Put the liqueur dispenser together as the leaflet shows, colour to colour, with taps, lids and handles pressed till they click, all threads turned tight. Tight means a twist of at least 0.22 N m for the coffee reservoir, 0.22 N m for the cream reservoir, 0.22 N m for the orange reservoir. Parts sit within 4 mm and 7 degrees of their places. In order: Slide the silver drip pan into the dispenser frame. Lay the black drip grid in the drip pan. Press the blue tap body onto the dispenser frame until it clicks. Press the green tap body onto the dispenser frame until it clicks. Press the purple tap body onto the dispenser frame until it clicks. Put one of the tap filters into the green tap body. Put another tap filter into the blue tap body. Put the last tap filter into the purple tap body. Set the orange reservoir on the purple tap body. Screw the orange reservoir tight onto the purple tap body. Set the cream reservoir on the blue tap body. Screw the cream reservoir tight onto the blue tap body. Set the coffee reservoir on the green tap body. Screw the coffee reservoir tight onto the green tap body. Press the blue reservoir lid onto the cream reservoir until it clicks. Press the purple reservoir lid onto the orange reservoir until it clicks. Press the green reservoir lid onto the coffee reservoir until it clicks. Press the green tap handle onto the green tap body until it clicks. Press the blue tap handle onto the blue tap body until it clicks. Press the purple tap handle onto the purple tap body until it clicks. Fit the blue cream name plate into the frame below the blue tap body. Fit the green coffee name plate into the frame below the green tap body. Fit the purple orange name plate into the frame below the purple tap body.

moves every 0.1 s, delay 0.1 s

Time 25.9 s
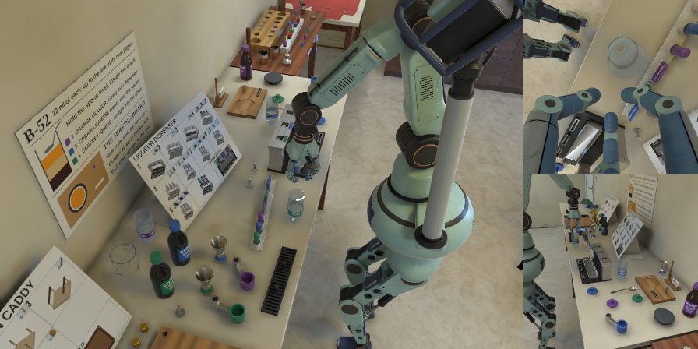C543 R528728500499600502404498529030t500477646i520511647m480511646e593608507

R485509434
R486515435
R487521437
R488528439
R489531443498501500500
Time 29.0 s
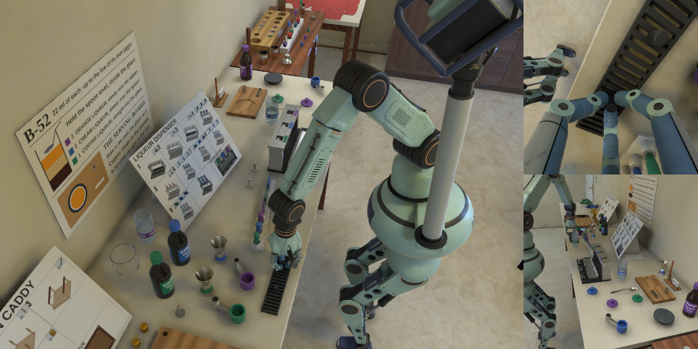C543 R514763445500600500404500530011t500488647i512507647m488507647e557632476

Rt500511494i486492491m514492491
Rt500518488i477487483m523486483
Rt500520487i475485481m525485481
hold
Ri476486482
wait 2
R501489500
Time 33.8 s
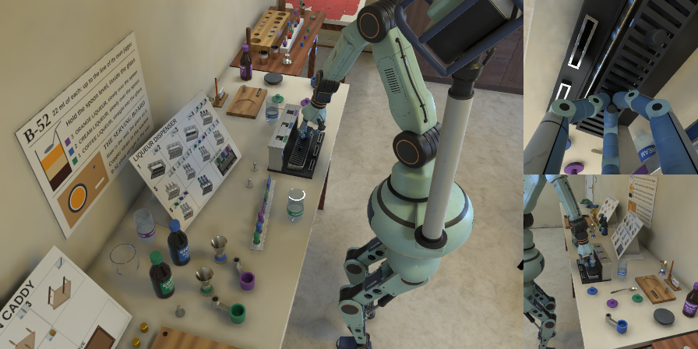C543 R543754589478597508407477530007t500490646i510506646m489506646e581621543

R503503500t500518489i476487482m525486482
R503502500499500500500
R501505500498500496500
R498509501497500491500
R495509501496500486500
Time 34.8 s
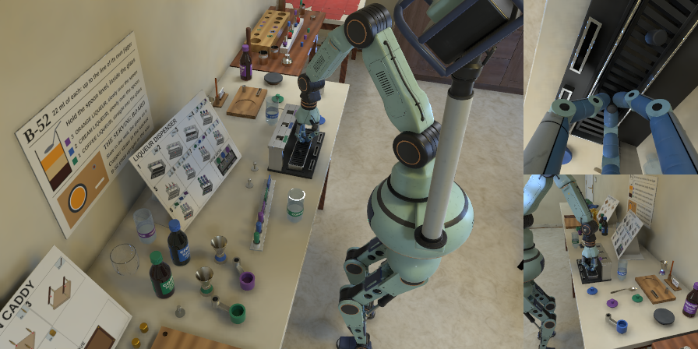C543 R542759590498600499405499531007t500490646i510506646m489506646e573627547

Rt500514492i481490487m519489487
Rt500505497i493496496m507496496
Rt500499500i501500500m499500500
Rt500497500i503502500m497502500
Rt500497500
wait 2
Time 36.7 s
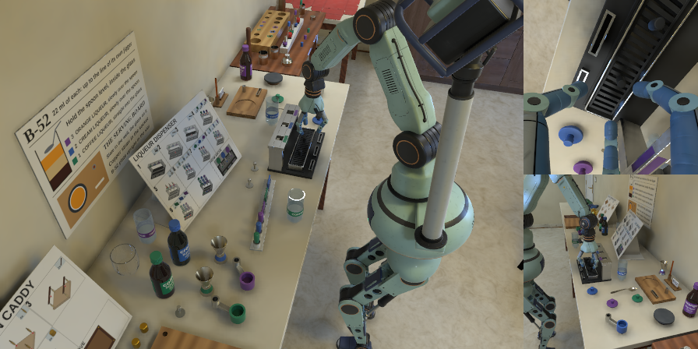C543 R547748595498600499405498531063t500460647i534519647m466520647e579623545

R523484546500498499500
R523488547501498500500
R523491548501498500500
R522494547500498499500
R518498539
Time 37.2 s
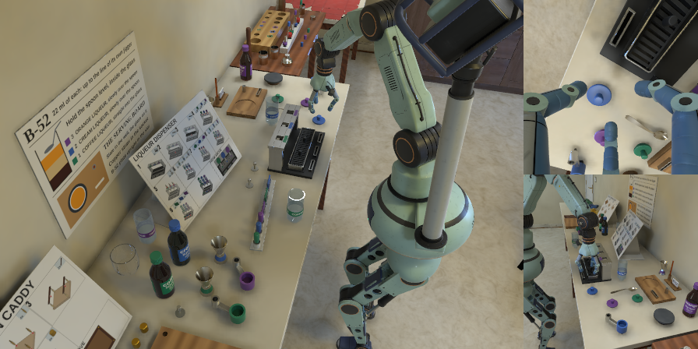C543 R560740620498600499404499527065t500460647i535520647m465520647e585625554

R513501529501499500500
R507501515
R502500504
hold
R499500500
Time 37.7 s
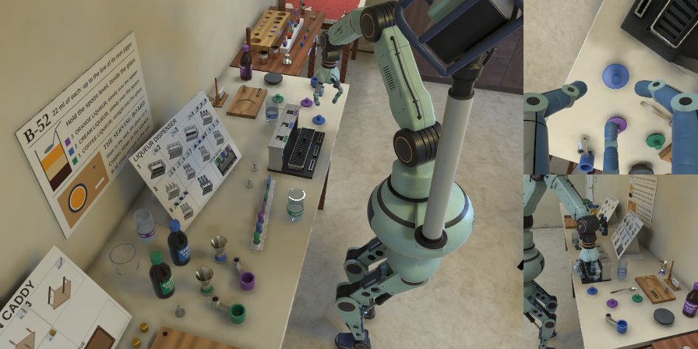C543 R565740631499600499403499526065t500460647i535520647m465520647e587630562

hold
B506496500
B517488500
B529480500
B538473500
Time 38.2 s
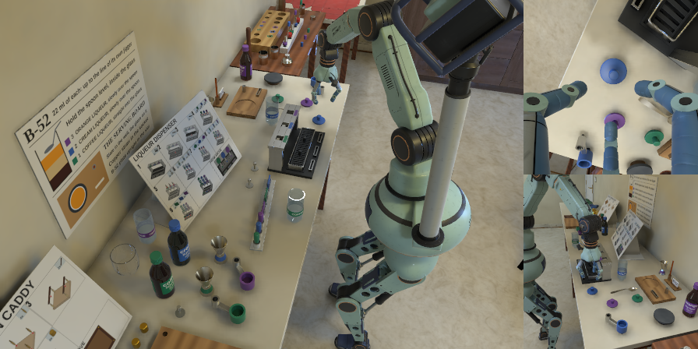C543 R562740634498600500403498526065t500460647i535520647m465520647e585630564

B542470500
B544469500
B540472501
B534476501
B524483500
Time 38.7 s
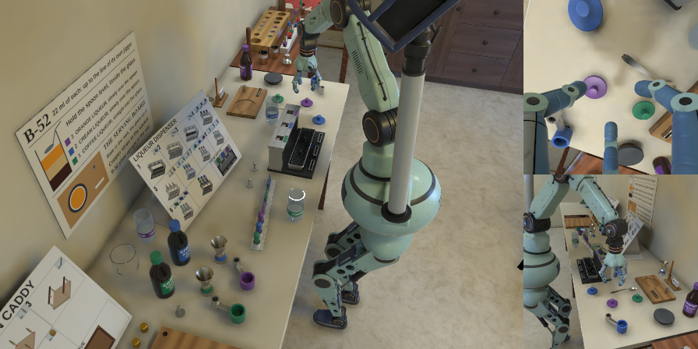C543 R543740656499600499403499526065t500460647i535520647m465520647e568630585

B513492500
hold
hold
hold
hold
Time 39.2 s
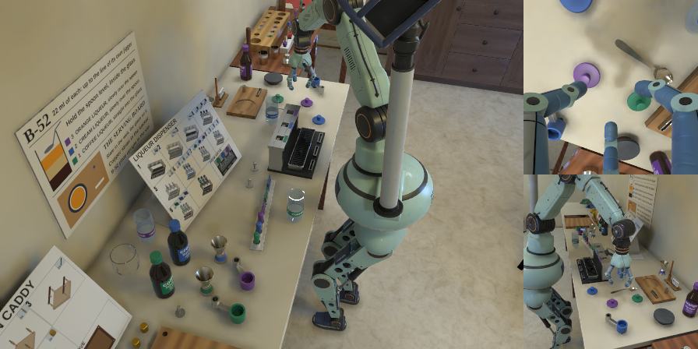C543 R540740660499600500403499526065t500460647i535520647m465520647e562630591

hold
hold
hold
hold
R501500502
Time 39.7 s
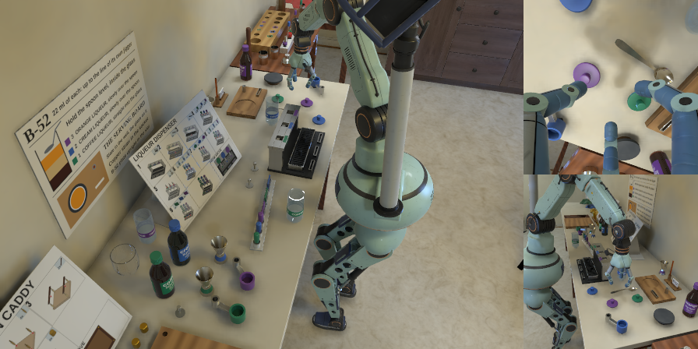C543 R540740660499600500403499526065t500460647i535520647m465520647e562630591

R507501512
R514501524500499500500
R520502536
R524503544500498500500
R527504547
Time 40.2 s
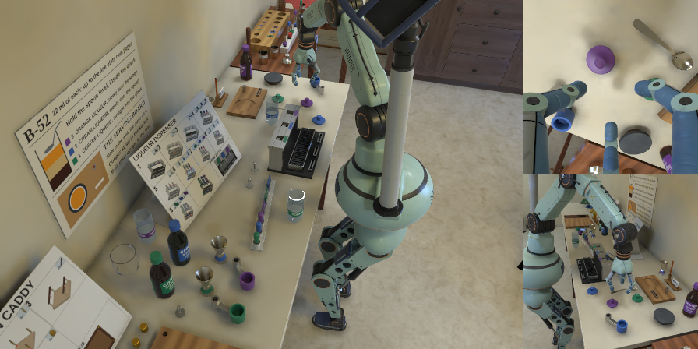C543 R546741672499600499403499525065t500460647i535520647m465520647e565634597

R527504548501498499500
R527506547
R525508545501499499500
R521509537501499500500
R515509527501499500500
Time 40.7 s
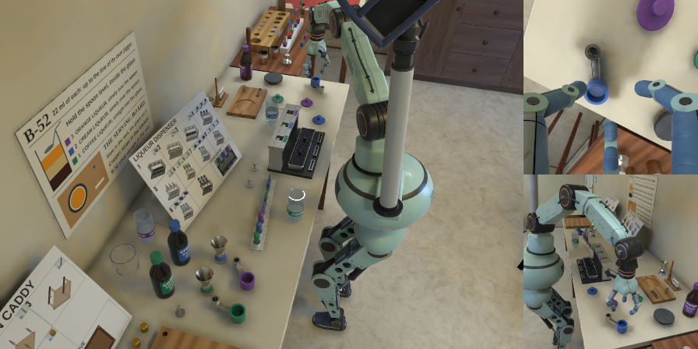C543 R561744697500600499402500522065t500460647i535520647m465521647e572653614

R508505514
R502502505
hold
hold
R500511499t500501500i499500500m501499500
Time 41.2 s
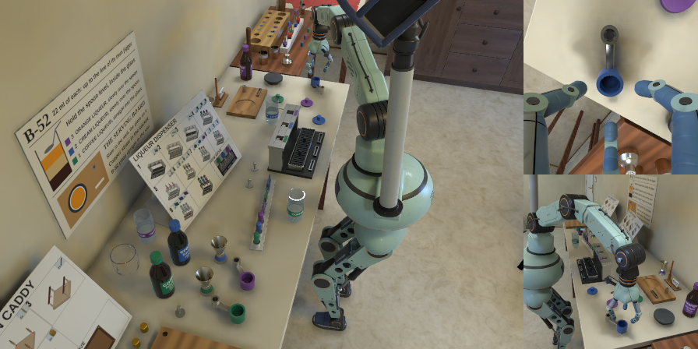C543 R564746702500600500402500521065t500460647i535520647m465521647e574661619

R501522498t500507498i492495498m508495498
R501529499t500504500i496498500m503498500
R500528500t500509498i489494497m511494497
R500524499t500499501i501501501m499501501
R500515499
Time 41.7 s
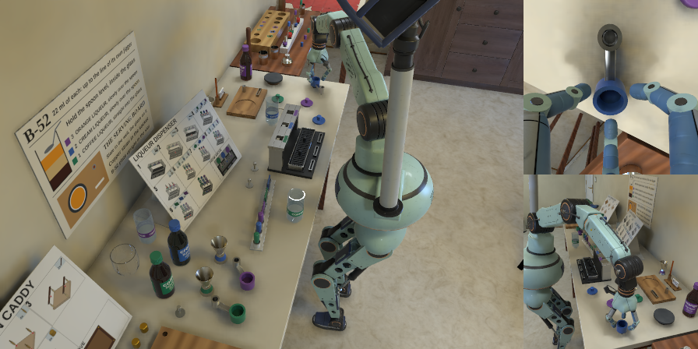C543 R564758702500600500402500521049t500467646i528516645m472516646e574665620

R500508500m495502501
hold
hold
hold
Rt500506500i495497500m504498500
hold
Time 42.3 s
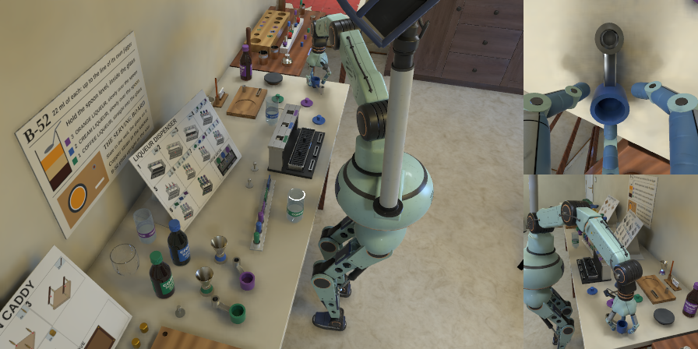C543 R564761702500600500402500521057t500464647i531518647m468518646e574667621

Rt500506500m504498500
Rt500506500i495497500m504498500
Rt500506500i495497500m504498500
Rt500506500i495497500m504498500
Rt500501499i499499499m504498500
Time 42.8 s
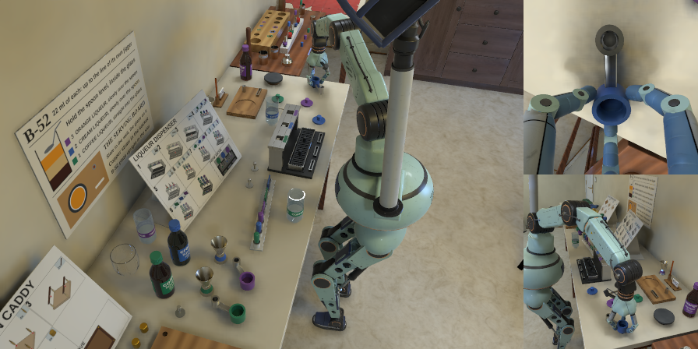C543 R564761702500600500402500521041t500473647i525515647m474515647e574667621

Rt500508497i491494496m508495497
Rt500520491i476486487m522487489
Rt500530485i465480477m533481479
Rt500524489i471483483m527484485
hold
Rt500522490
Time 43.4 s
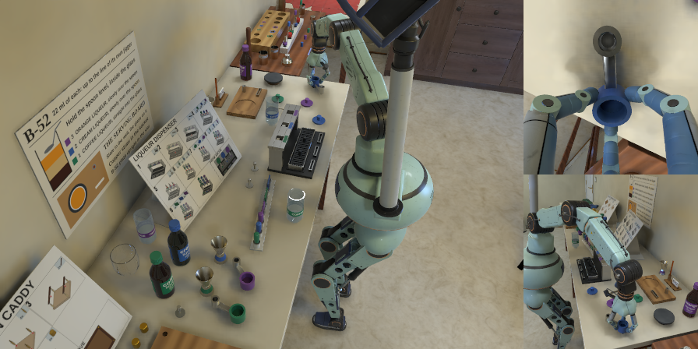C543 R564761702500600500402500521037t500475646i523514646m476514646e574667621

Rm527484485
hold
R500494499
R500484498
R497473491500498500500
R493464478500495500500
R487460465500492500500t500525487i468482480m530482481
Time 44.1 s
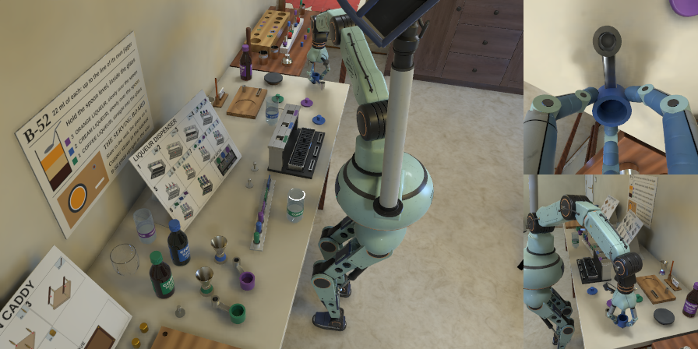C543 R563753699500600500402500519037t500475646i524514646m476514646e573662619

R484462454499490500500t500528485i465480477m533480478
R482467447499488499500t500530483i462478473m536479474
R481472444499487499500
R479476442499487500500
R480480442499487500500
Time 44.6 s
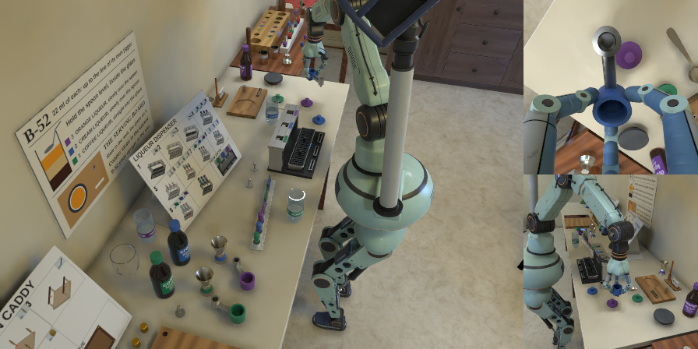C543 R554735672500600501400500498037t500476646i523514646m477514646e569634599

R479483440499487500500
R479485439498486499500
R479488440498486499500
R478490439499486500500
R478491438499486500500
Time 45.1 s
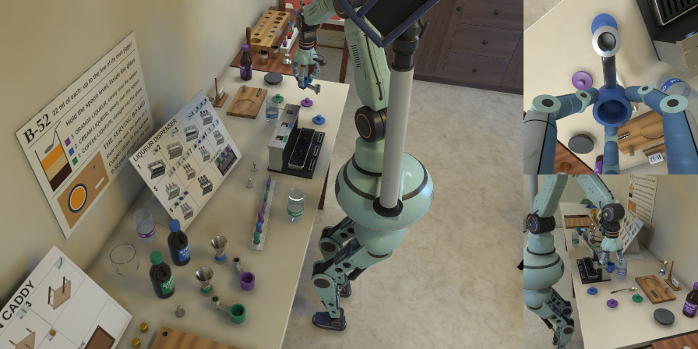C543 R542727640501600500404501474037t500476646i523514646m477514646e567618574

R479493438498486500500
R479495438498486500500
R479497439499486500500
R478499438499486500500i461479473
R478503439499486500500
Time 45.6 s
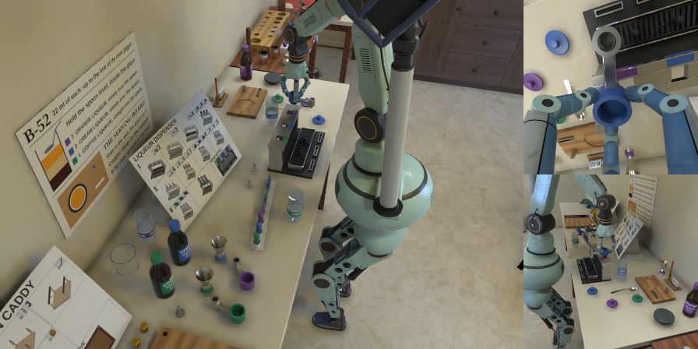C543 R531724607501600500414501450037t500476646i523514646m477514646e570609553

R482506447498488500500
R485510458498491500500
R490509473499494500500
hold
R499501498
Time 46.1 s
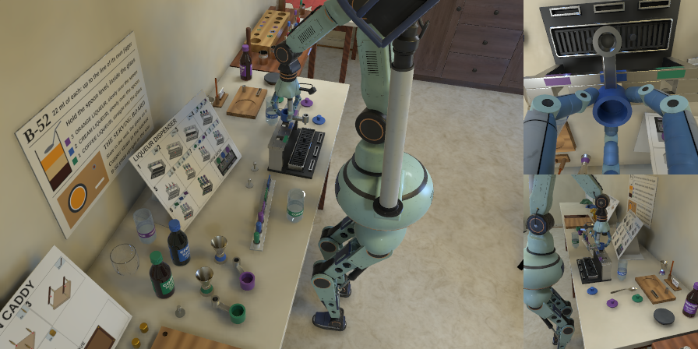C543 R523728585502600500424501436037t500476646i523514646m477514646e572607544

R500500500
hold
R499501500499500500500
R498503500499500501500
R498506500
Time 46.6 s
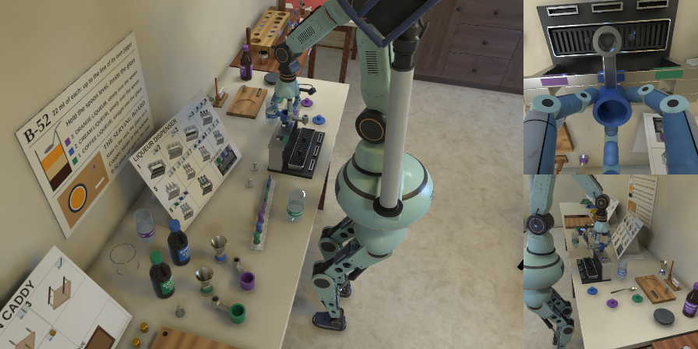C543 R522728585501600499424500436037t500476646i523514646m477514646e572608545

R499508500
R500508500
R500507500
R500507500
R500508500
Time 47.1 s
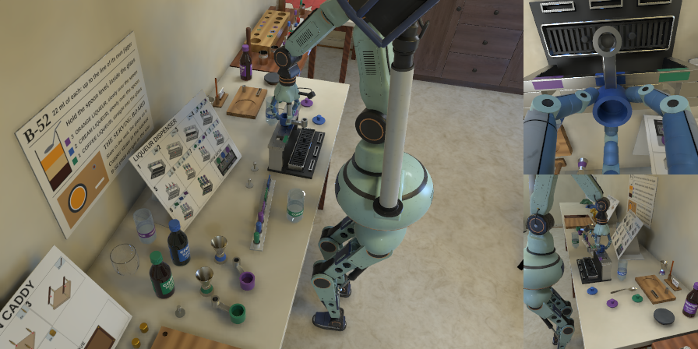C543 R522732585501600499423500436037t500476646i523514646m477514646e570608546

R500506500
R500503500
hold
hold
R500506500
R500510500
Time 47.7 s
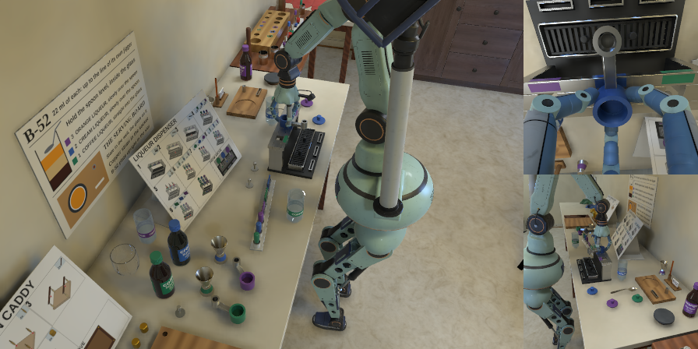C543 R522734585501600499423500436036t500476646i523514646m477514645e568609547

R500513500i463477473m535479476
R500516499
R500517499
R500518499
hold
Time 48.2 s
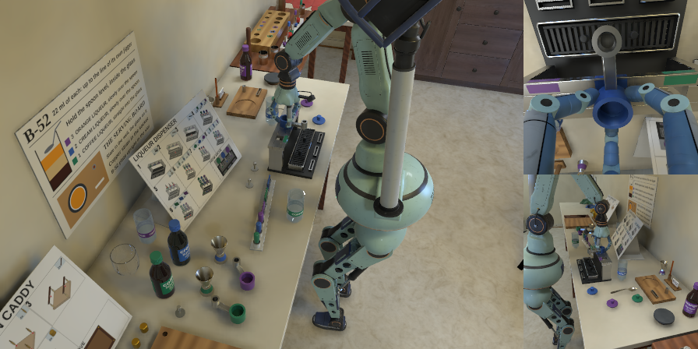C543 R522735585500600499423500436036t500477644i524513645m477515644e568609548

hold
R500510499
R500504499
R500500499
R500498500
R500498500
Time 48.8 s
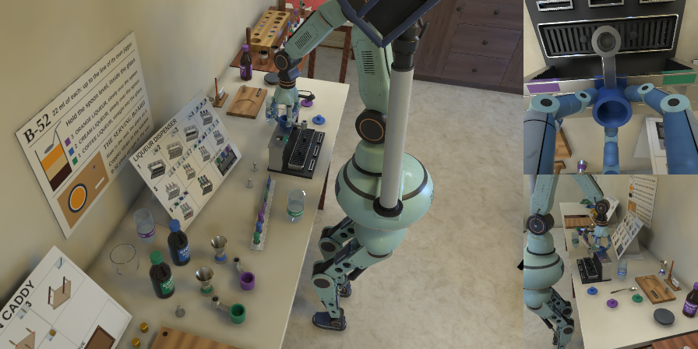C543 R522734585501600499423500436036t500476645i524513645m477514645e568609547

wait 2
Rt500516493i479488490m520488491
Rt500500499i499500500m501500500
Rt500498500i502501500m498501500
Rt500496500i503501500m497502500
Rt500491500i507504499m493504500
Rt500489501i507505500m491504501
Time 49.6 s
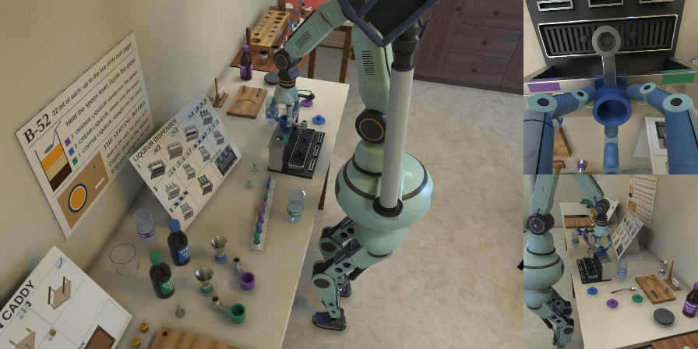C543 R522734585501600499423500436044t500472645i527514646m474516645e568609547

Rt500492501i505504500m495502501
Ri502502501
hold
hold
R500489499t500497500i503502500m497501500
R499479496500499500500
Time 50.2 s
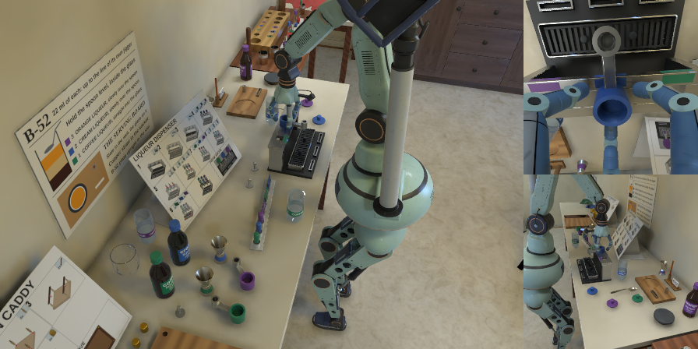C543 R522733585501600499423500436059t500463646i533519647m468519646e568609547

R497475483500492500500
R494478468500485500500m499501500
R490486453500478500500
R488494441499473501500
R487500435499470501500
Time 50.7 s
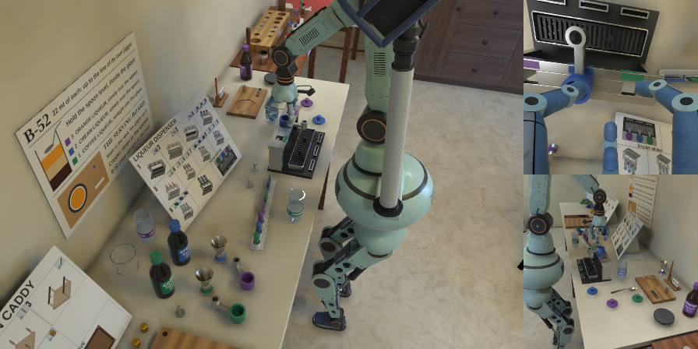C543 R518723569501600500442500418065t500460646i535521647m465520646e578606540

R487504434499469500500
R487506435499469500500
R486506435499469500500
R487506435498470501500
R487506435498470501500
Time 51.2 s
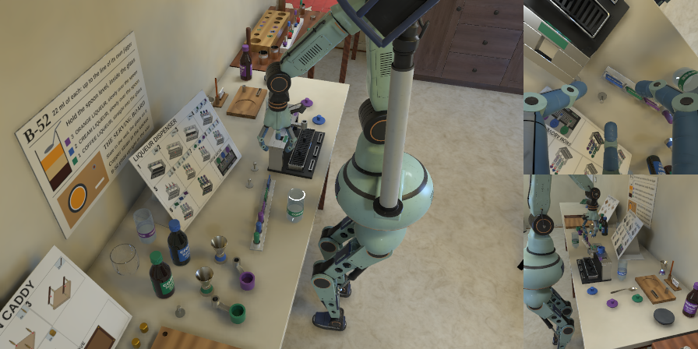C543 R511725534501600501496501400065t500460646i535521647m465520646e578606538

R486505435498470500500
R486504435499469500500
R486504435499469500500
R486504435498469500500
R486503434498469500500
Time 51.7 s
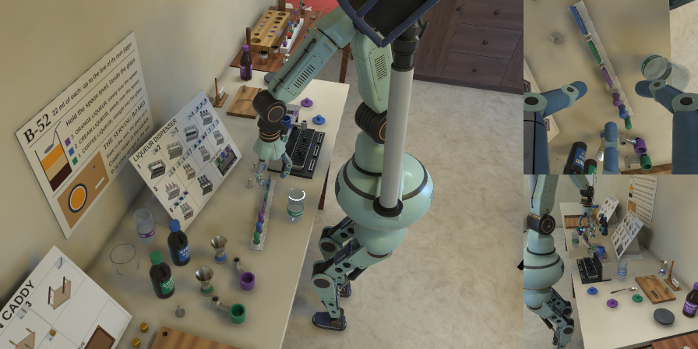C543 R503727499501600501551500414065t500460646i535521647m465520646e565609530

R486503434499469501500
R486504434499469501500
R486505434498469500500
R486506435498469500500
R486508435499470500500
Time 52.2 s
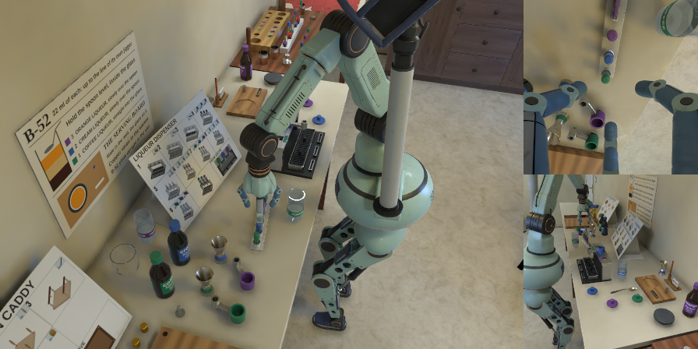C543 R496728464500600500590500456065t500460646i535521647m465520646e551617513

R486510434499469500500
R486512434499469500500
R486514435499470500500
R486517436499471500500
R486522437499471501500
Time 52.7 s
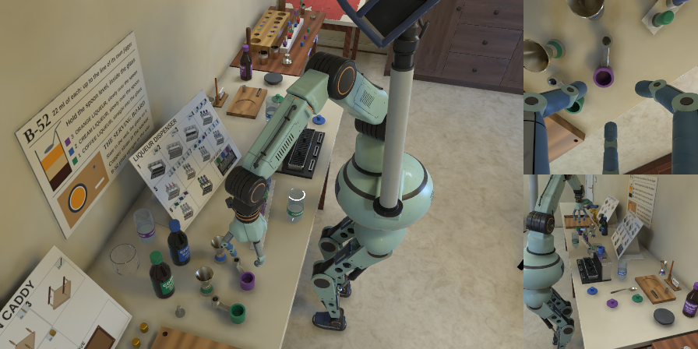C543 R488734429501600501599499511065t500460646i535521647m465520646e541634491

R487525442499472501500
R490525454499478500500
R492523466498484500500
R495515482498492500500
hold
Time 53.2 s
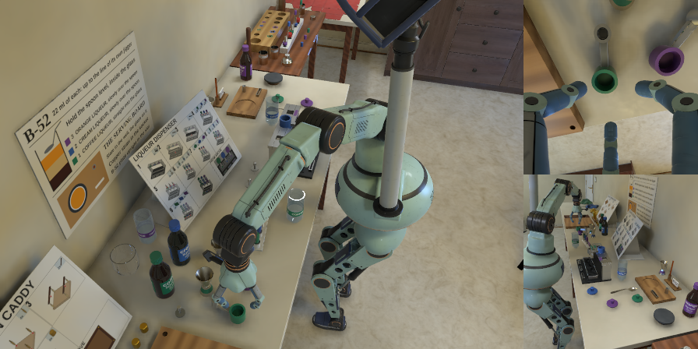C543 R483745404501600500587499549065t500460646i535521647m465520646e535660471

hold
hold
R497512499t500504500i496498500m503498500
R495523499500499500500t500508499i490494498m510494498
R496529500t500503500i496498500m503498500
